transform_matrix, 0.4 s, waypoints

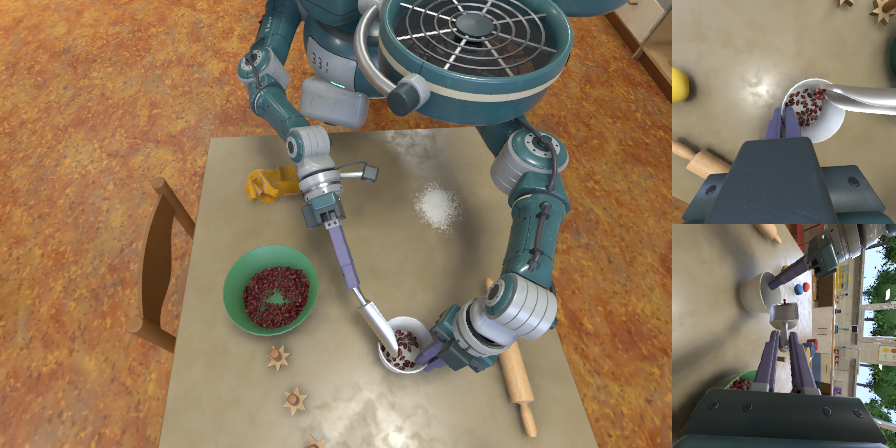R 409 299 715, 43 80 -42, 43 23 87, 14. L 411 461 638, 26 -13 -96, 0 -99 13, 4. Camera 580 422 1249, -37 -34 -86, -67 74 0
right matrix: -0.795 0.429 0.428 0.409 0.554 0.228 0.800 0.299 0.246 0.874 -0.419 0.715; gripper: 0.014
left matrix: 0.967 -0.002 0.256 0.411 0.032 -0.991 -0.130 0.461 0.254 0.134 -0.958 0.638; gripper: 0.004

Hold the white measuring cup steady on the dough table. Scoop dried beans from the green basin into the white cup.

right matrix: -0.796 0.428 0.428 0.409 0.554 0.228 0.801 0.299 0.245 0.874 -0.419 0.716; gripper: 0.000
left matrix: 0.967 -0.002 0.256 0.411 0.033 -0.991 -0.130 0.461 0.254 0.134 -0.958 0.638; gripper: 0.000
